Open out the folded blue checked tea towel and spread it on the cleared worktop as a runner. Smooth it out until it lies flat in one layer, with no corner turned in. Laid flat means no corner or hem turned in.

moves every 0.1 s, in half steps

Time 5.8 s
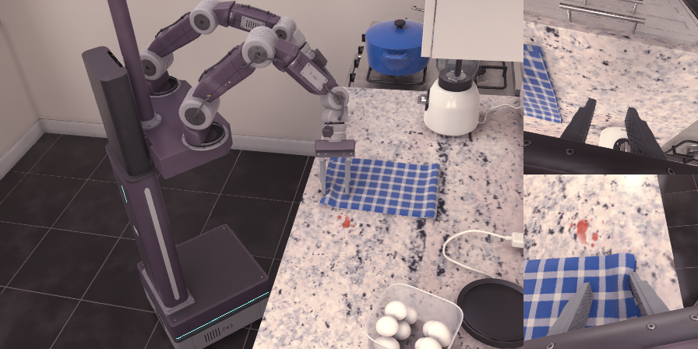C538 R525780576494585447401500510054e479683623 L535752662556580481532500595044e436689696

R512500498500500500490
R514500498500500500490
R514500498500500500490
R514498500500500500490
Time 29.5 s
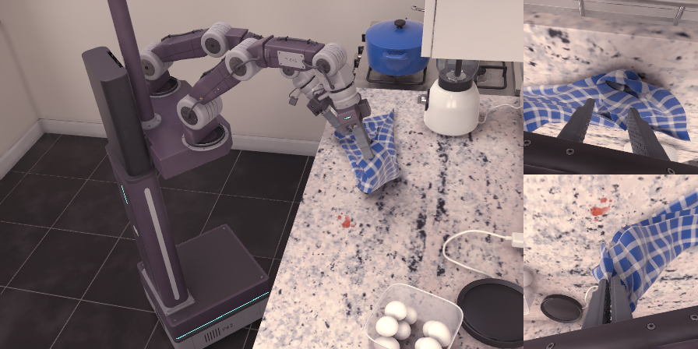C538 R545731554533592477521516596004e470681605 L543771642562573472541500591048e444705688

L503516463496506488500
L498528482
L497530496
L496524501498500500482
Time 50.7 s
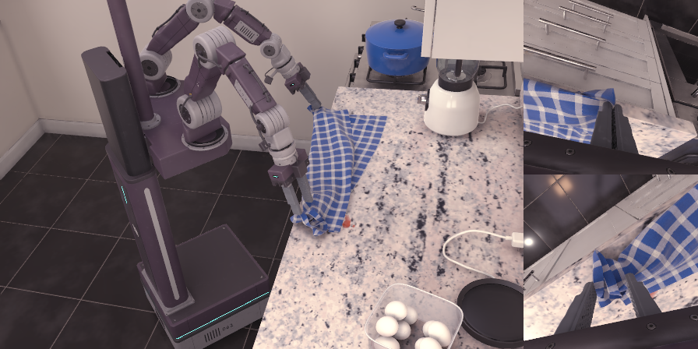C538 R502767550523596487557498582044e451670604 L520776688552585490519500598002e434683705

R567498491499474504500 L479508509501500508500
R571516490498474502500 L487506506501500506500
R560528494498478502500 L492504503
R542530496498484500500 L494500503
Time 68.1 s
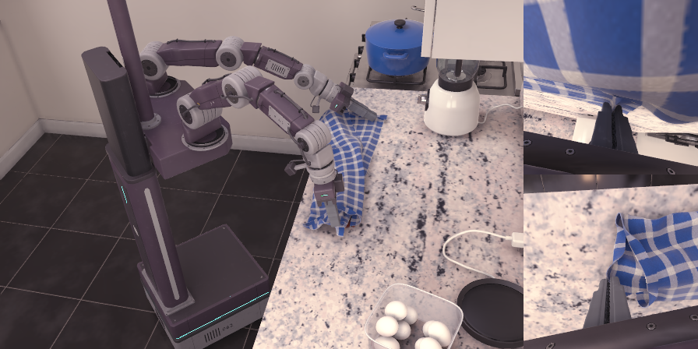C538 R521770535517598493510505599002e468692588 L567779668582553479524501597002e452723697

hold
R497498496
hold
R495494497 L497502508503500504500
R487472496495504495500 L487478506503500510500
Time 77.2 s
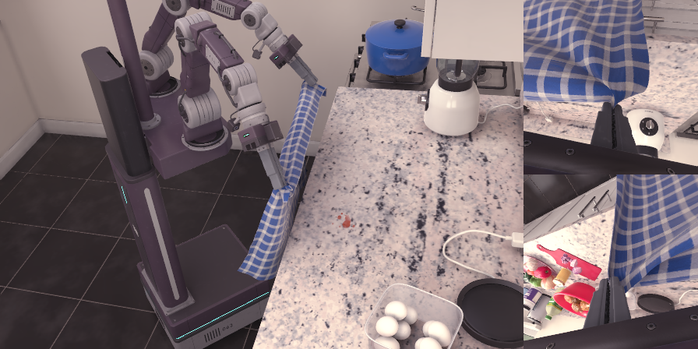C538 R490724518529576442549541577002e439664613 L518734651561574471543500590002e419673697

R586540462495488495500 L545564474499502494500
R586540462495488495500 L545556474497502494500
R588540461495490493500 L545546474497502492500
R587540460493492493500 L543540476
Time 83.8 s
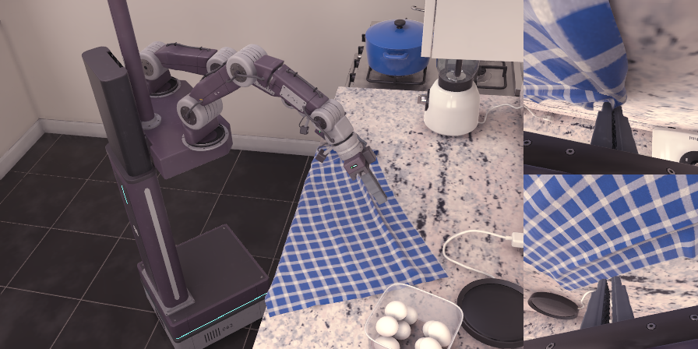C538 R553760546548583471515525596006e471683602 L552777626575553461547499588002e446724681

R501508611520488511500
R501508611518488512500
R501512611518486512493
R501514611518486512500
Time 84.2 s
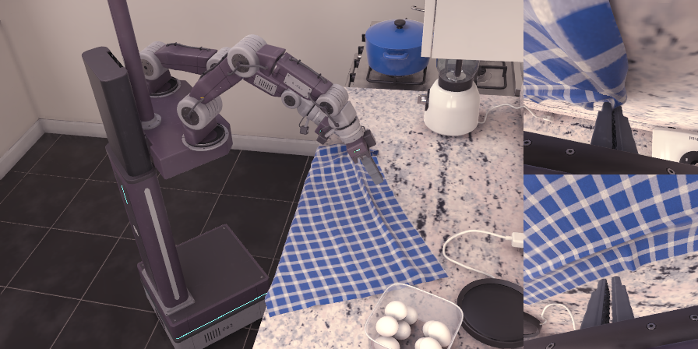C538 R554763569543589485505514599006e472680609 L552777626575553461547499588002e446724681

R501518609516486512500
R503522609514488512500
R505528604514490512500
R504544588512492510500
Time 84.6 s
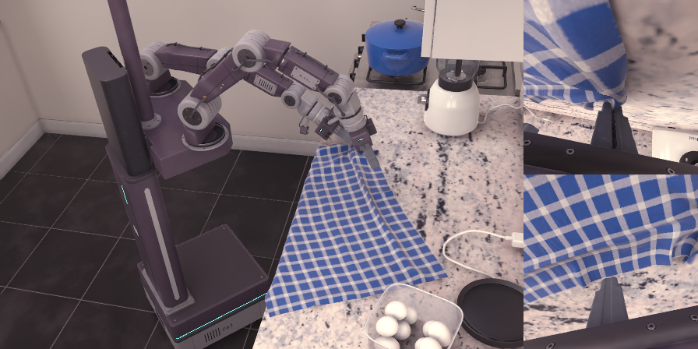C538 R555768591535593497496504600000e475681615 L552777626575553461547499588002e446724681

R504556570507492509500
R503556548
R502546532503498504500
R498524516
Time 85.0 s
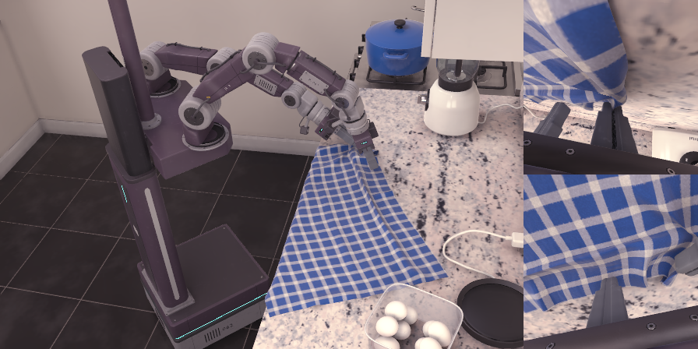C538 R556779602531595502493501600000e480685617 L552777626575553461547499588002e446724681

R497506505
hold
hold
hold
hold
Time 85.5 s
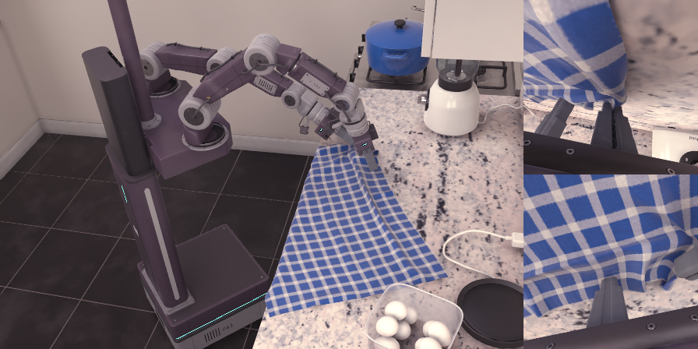C538 R556780602530595502493500600000e481685617 L552777626575553461547499588002e446724681

hold
R496496501
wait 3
R498500500
R498504500500498498500
R498508500
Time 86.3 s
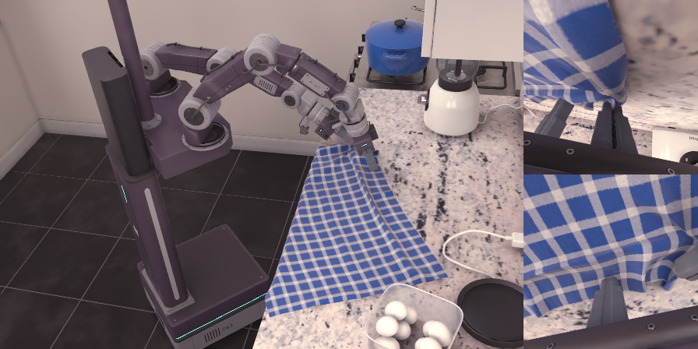C538 R556781602531595502492500600000e481685617 L552777626575553461547499588002e446724681

R498506500
R496504503
hold
hold
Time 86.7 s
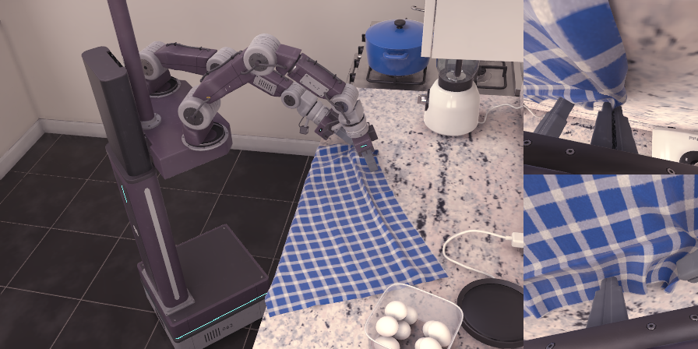C538 R556781602531595502492500600000e481685617 L552777626575553461547499588002e446725681

L496494517501498506500
L494490529504496512528
L493492525
hold
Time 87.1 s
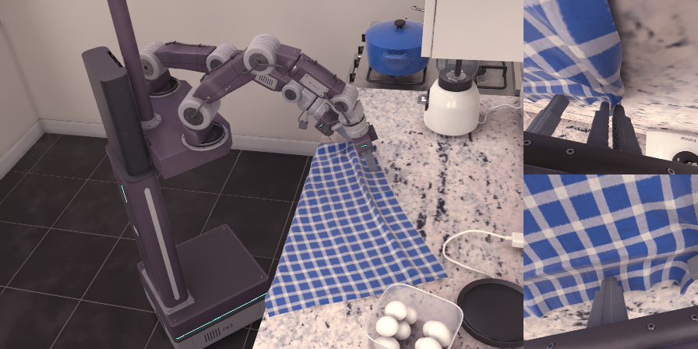C538 R556781602531595502492500600000e481685617 L551776629573557463545500589023e446721683

R498504500
L496496503500500500508
L491484507
L484468514500500502492
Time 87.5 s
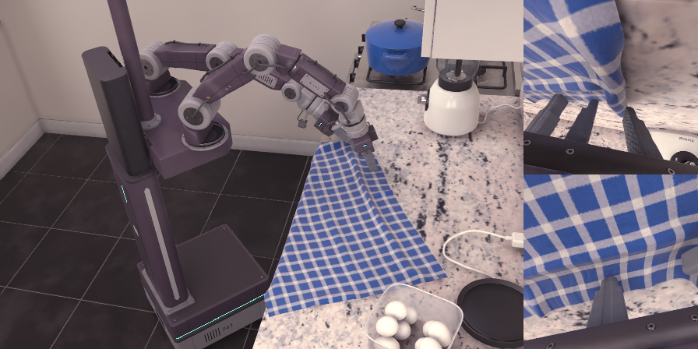C538 R556781602531595502492500600000e481686617 L551775630573557463545500589038e446719683

L477450521503498506500
L473440526505498509500
R498502500 L480458519
L491482507503500504500
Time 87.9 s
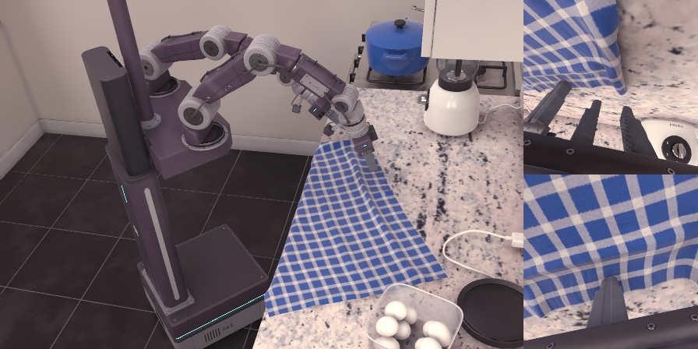C538 R556781602531595502492500600000e481686617 L546765635571561465544500590030e443706685

hold
hold
R496504503
hold
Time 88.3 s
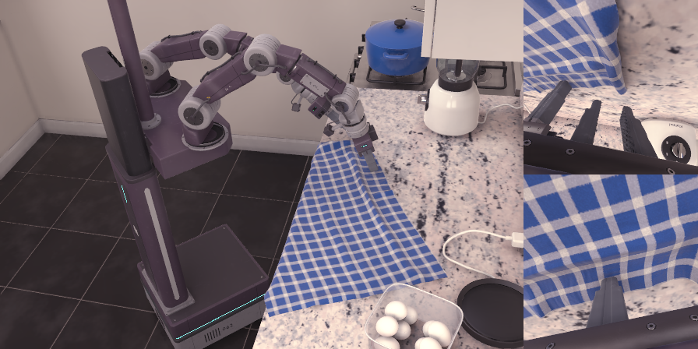C538 R556781602531595502492500600000e481686617 L546765635571562465544500590030e443706685

R498502502
hold
hold
R498504500500502500500
R507504495502504498500
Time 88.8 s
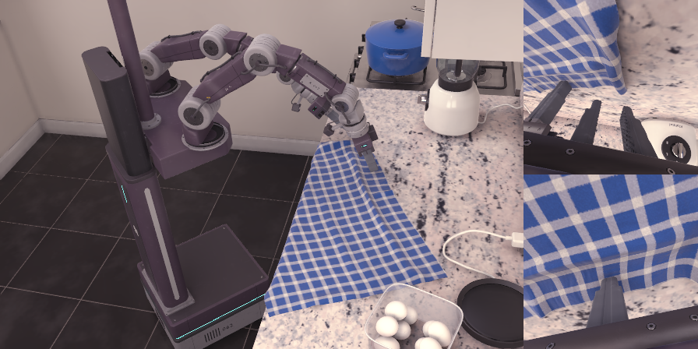C538 R556781602531595502493500600000e481686617 L546765635571562465544500590030e443706685

R521502489501506494500
R538502481501508490500
R551502477500512484500
R559502472501514482500
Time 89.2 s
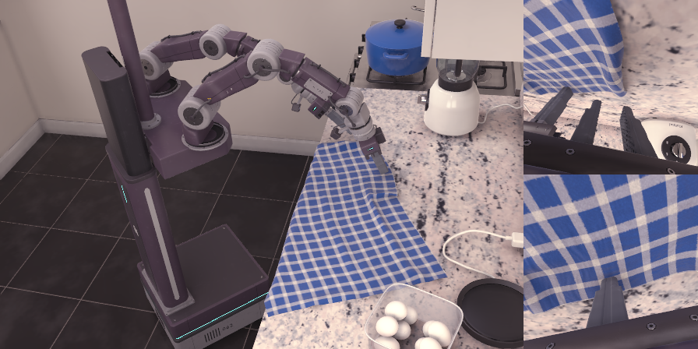C538 R564781598539592500499500600000e483689616 L546765635571562465544500590030e443706685

R562502469499514480500
R565500471499514478500
R567500474499516478500
R567500476497516478500
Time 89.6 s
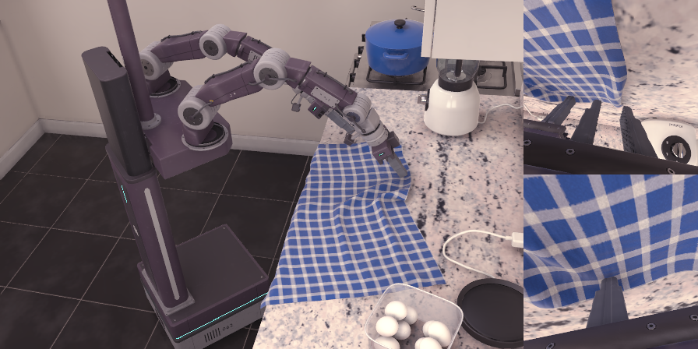C538 R578781592552586495510499599000e487695614 L546765634571562465544500590030e443706685

R568500480497514478500
R560500483497512480500
R551500487498512484500
R537500491498508488500
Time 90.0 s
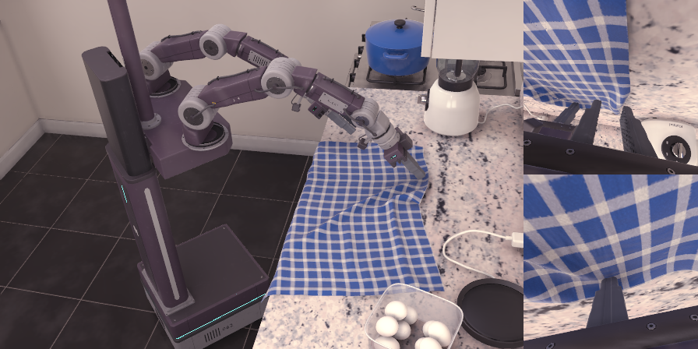C538 R590780589561579489519499598000e491702614 L546765635571562465544500590030e443706685

R525500494497506490500
R512502496
R504502499
hold
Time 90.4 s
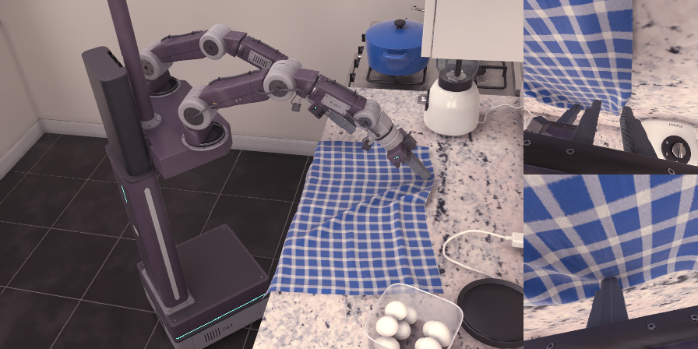C538 R592780588563577487520500598000e492705614 L546765635571562465544500590030e443706685

hold
hold
hold
hold
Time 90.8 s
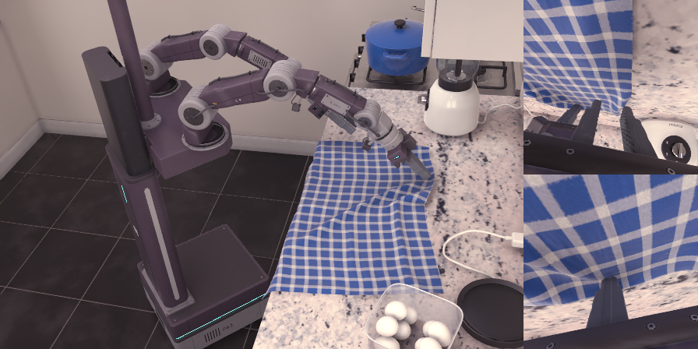C538 R592780588563577487520500598000e492705614 L546765635571562465544500590030e443706685

hold
hold
R498504502
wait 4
R496504501
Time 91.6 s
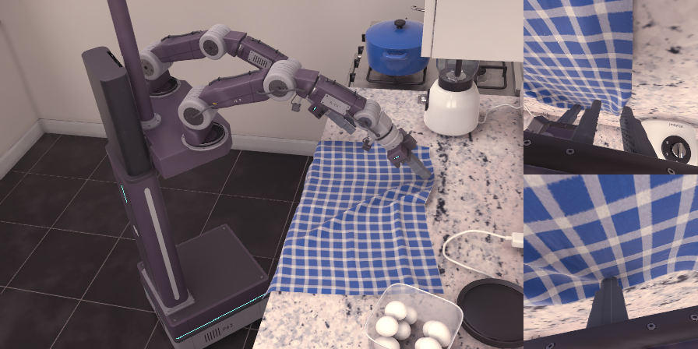C538 R592780588563576487520500598000e492705614 L546765635571562465544500590030e443706685

R493504493
R489504481
R486504472
R485504464
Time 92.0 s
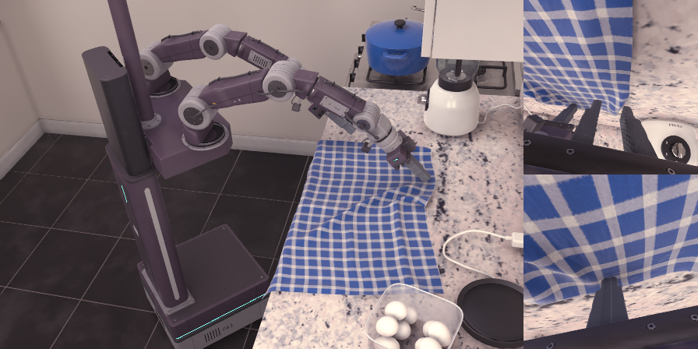C538 R591780585563576487520500598000e491705612 L546765635571562465544500590030e443706685

R487502461500502500500
R489502463
R502502469499504496500
R514502474499506494500
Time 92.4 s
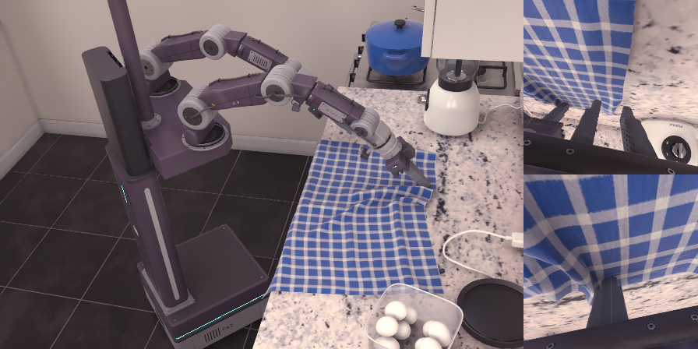C538 R590780577564575486522500598000e491706609 L546765634571562465544500590030e443706685

R528502482499506490500
R539502489496504488500
R542502496496504488500
R536502501497506490500
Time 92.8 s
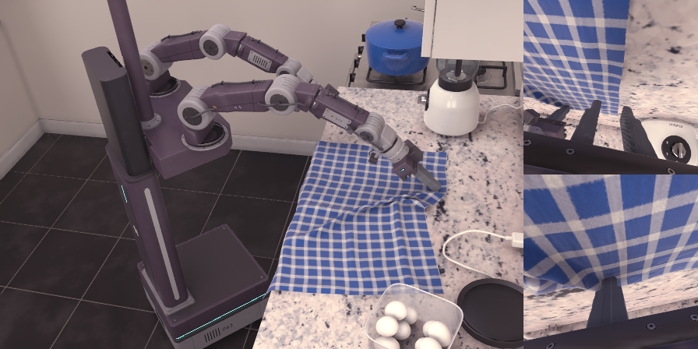C538 R598780574569570482525500597000e493714608 L546765634571562465544500590030e443706685

R523502503
hold
hold
hold
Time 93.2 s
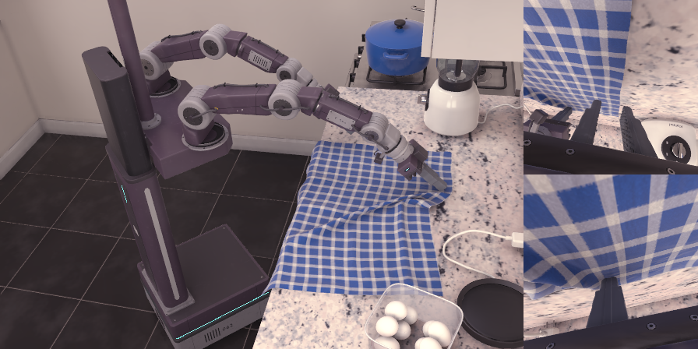C538 R601780574570568480527500596000e495717609 L546765635571562465544500590030e443706685

hold
hold
hold
hold
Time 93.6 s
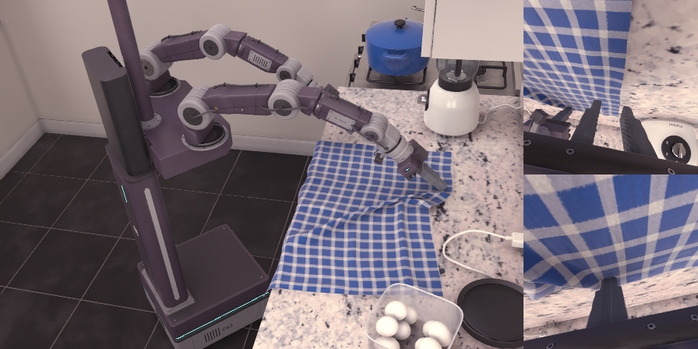C538 R601780574570568480527500596000e495717609 L546765635571562465544500590030e443706685

hold
hold
hold
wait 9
R497480525500502500500 L485516492503502506478
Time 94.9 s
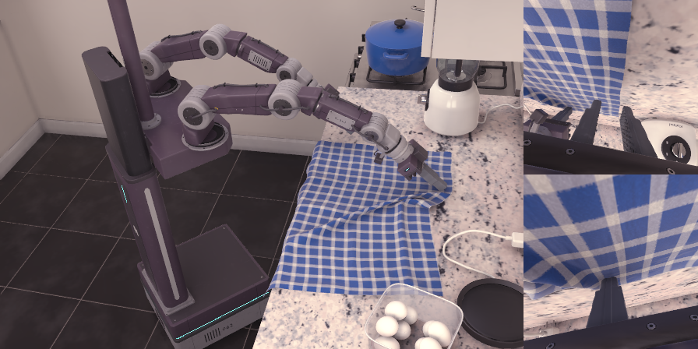C538 R601780574570568480527500596000e495717609 L546765635571562465544500590030e443706685

R499462549500504500500 L472530486505504509476
R506464572500498500500 L468530488505504509500
R510482583500490502500 L471522494503502506491
R514498589500486502500 L477524493503502506500
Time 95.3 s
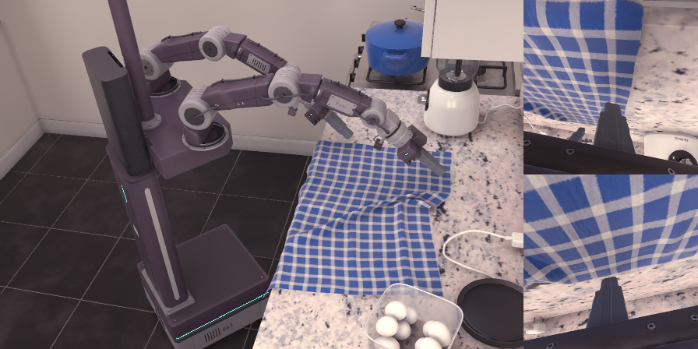C538 R602775587570569482525500597000e495710616 L541771632566567466546500589000e442706684

R518506584500486502500 L479532493503502506500
R515520563502488500500 L485536496
R508528539502492500500 L490532497500502502500
R501518518 L492520499
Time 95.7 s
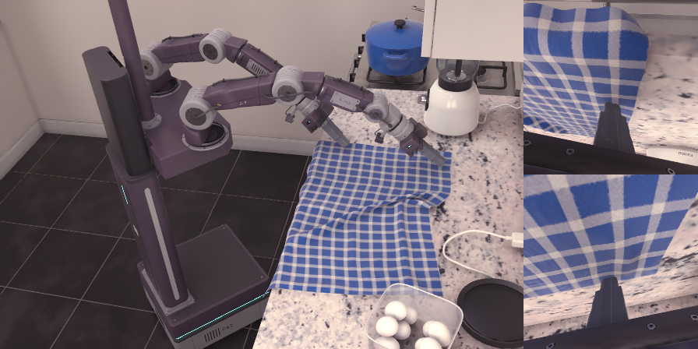C538 R606779600571569488518500598000e497713620 L539778631564569466547500588000e442708682

L494506501500500502500
hold
hold
hold
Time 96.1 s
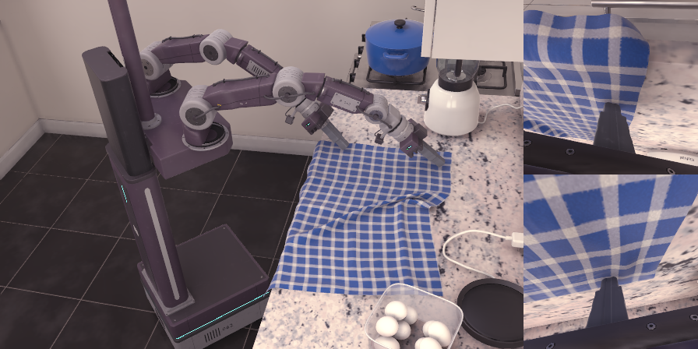C538 R606780601571569488517499599000e497714621 L538779631563570466547500588000e442709682

R496500501 L498500502
R496502501497502496500 L496504503500500498500
R496502501 L496504503
L496506501
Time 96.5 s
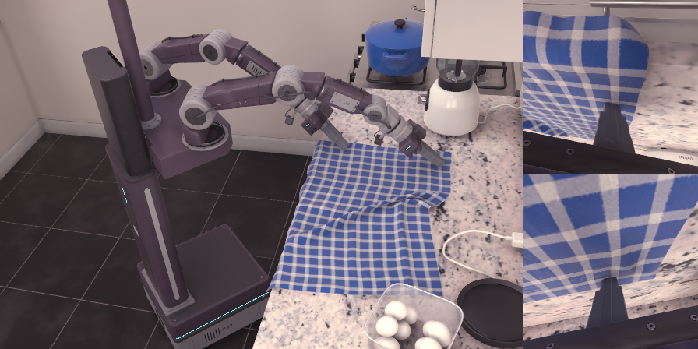C538 R606780601572568487518500598000e497713621 L538780631564569466547500588000e442709682

R501502506 L499506506
R506502513500498498500 L504504516500496502500
R510502525499498496500 L510504527502494502500
R515502534499498494500 L515504536502494500500
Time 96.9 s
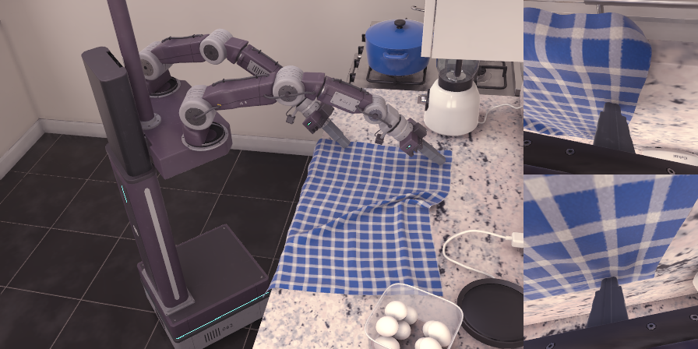C538 R607780604574566487517500599000e497714622 L540780634565569468545500589000e443709683

R518502542499498494500 L518504542500494500500
R519502546499496494500 L521504546500492502500
R518502544499496494500 L518504544500492502500
R515500538499498496500 L518504540500492500500
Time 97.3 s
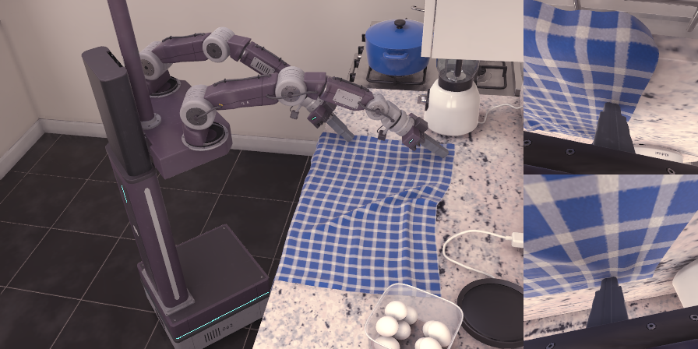C538 R612780613577563488515500599000e498717626 L544780642566569470541500591000e445709686

R512500531499498496500 L513504533500494500500
R507500523 L507504523502496502500
R504500514 L504504516
hold
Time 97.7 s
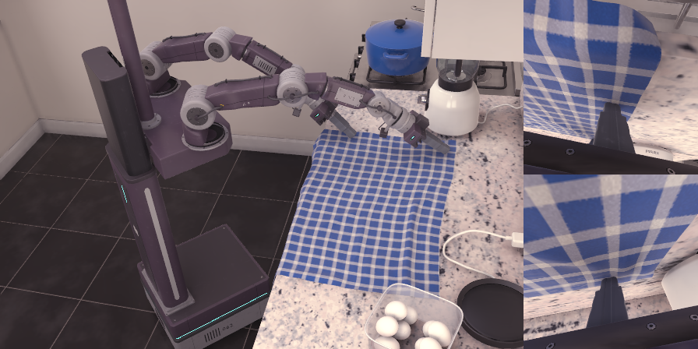C538 R614780616578562488514500599000e499720628 L546780646567569472539500592000e446710688

hold
hold
hold
hold
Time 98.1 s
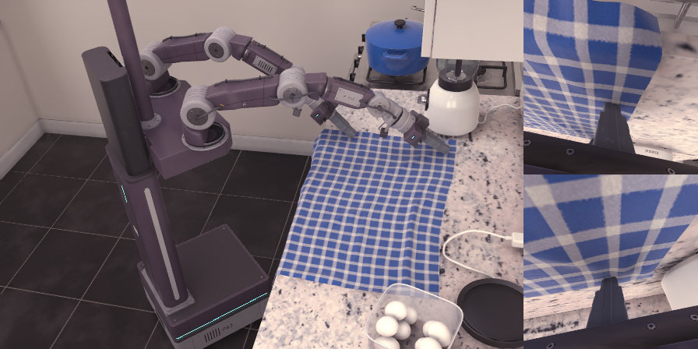C538 R614780617578562489514500599000e499720628 L546780646567569472538500592000e446710688

hold
hold
hold
hold
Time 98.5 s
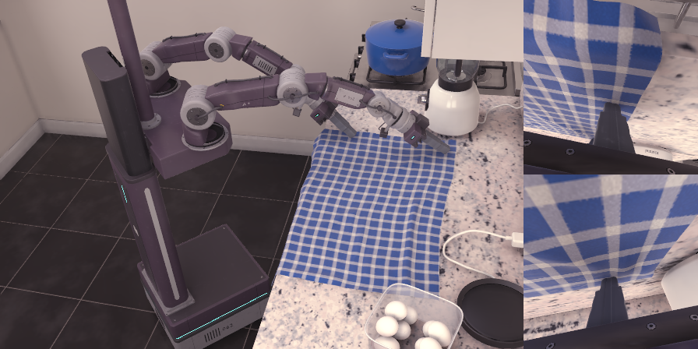C538 R614780617578562489514500599000e499720628 L546780646567569472538500592000e446710688

hold
R481476478501498504500 L485474508501500504511
R467456452501496510500 L476446514503498506519
R457458425503500508500 L470434514503498508500
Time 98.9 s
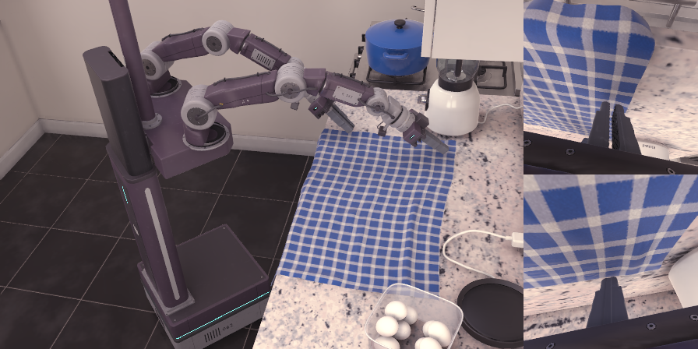C538 R610775610575565490513500599000e498714625 L544773648565571474538500593018e444705689

R456478413503504506500 L467446513503500510520
R458490405500510502500 L471460512504500512500
R463496406500514502500 L476470514506500511506
R462498404500518502500 L478474513506500511500
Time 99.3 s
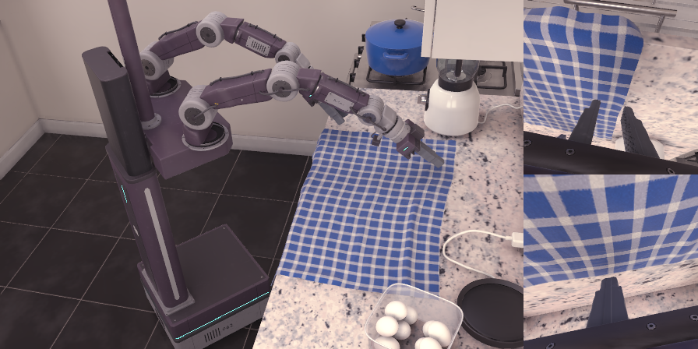C538 R602773590573566485521499598000e494707617 L538765650559577476538500593033e441698691

R462496402500518500500 L475476512506500511507
R460496403498520500500 L473474512504500512500
R460496403498520500500 L473474512504500512508
R464496402500520500500 L470472514506500511500
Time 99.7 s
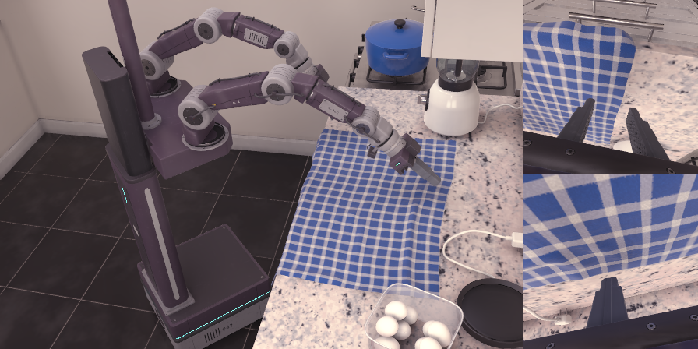C538 R595773570570566475534500594000e491705610 L534760653553582478538500593048e439695691

R466496404500520500500 L466468517506500513513
R467500410500520500500 L457452522506498513500
R470502417498516500500 L449438527506498513512
R475512437498512500500 L442428530506498511500
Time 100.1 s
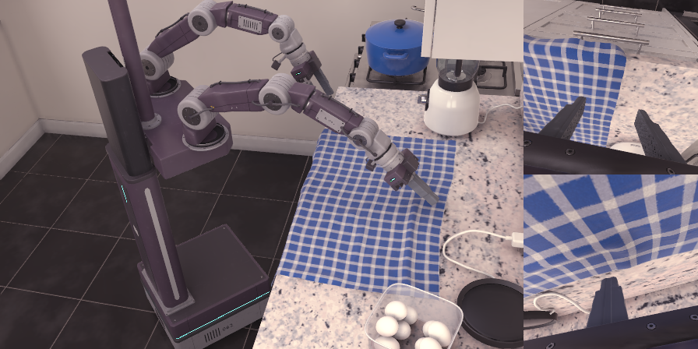C538 R589774551567567467545500589000e489708603 L525750657545587482537500593073e435688693

R481522454500508500500 L442426530503500510507
R488526471 L449434527503500508500
R492522483498502500500 L459446524
R495512493498502500500 L476470515
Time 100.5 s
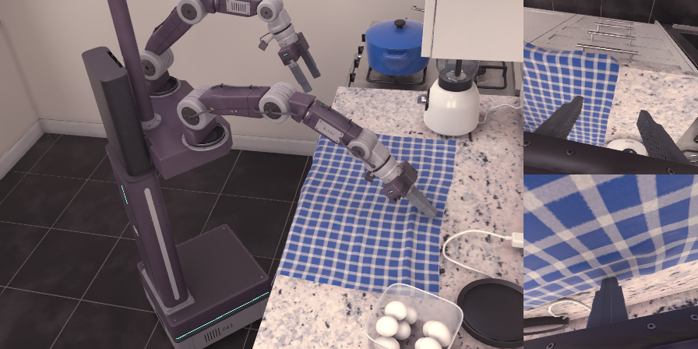C538 R587779546565567465548500588000e489713599 L516737662542589484537500593080e428680697

L489488508500498502500
hold
hold
hold
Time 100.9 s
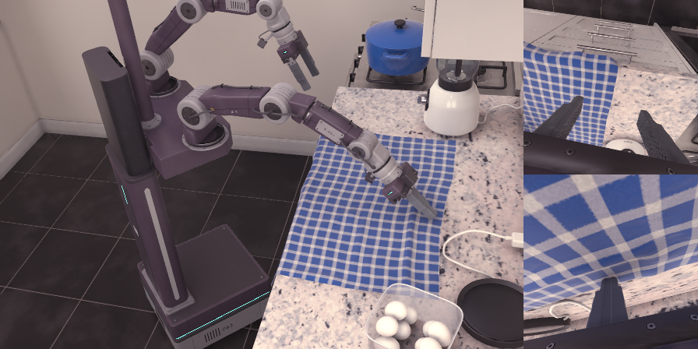C538 R587780545565567464548500588000e489714599 L515737663541590484536500593080e428679697

hold
hold
hold
R496496503
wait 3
R498498500
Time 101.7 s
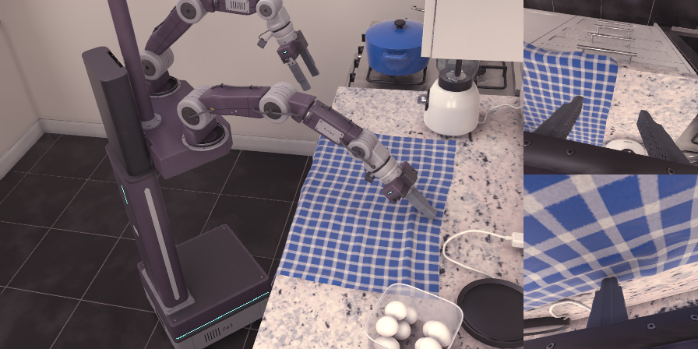C538 R587779546565567464548500588000e489713599 L515737663541590484536500593080e428679697

R498500498
R498502498
R498502500
R502504500500500498500
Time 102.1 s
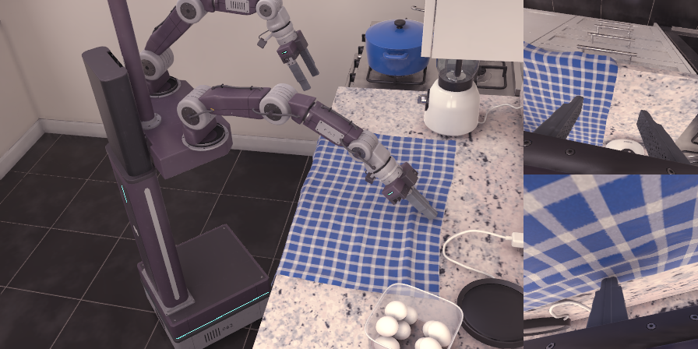C538 R587780545565567464548500588000e489714599 L515737663541590484536500593080e428679697

R510504499499500496500
R518502496497500494500
R523502495495500493500
R523502495495500491500
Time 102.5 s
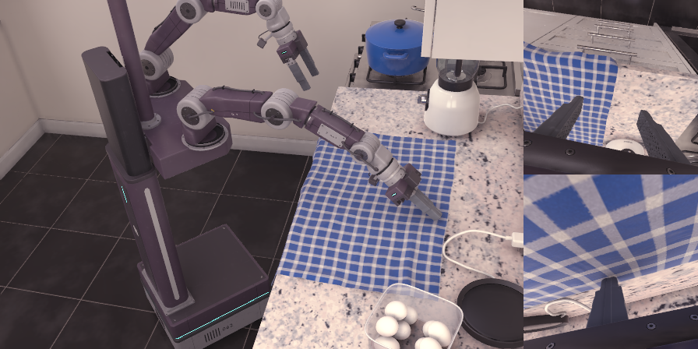C538 R591780544568563463548500588000e491719599 L515737663541590484536500593080e428679697

R522502495495500491500
R518502496497500492500
R514502498497500494500
R508502501
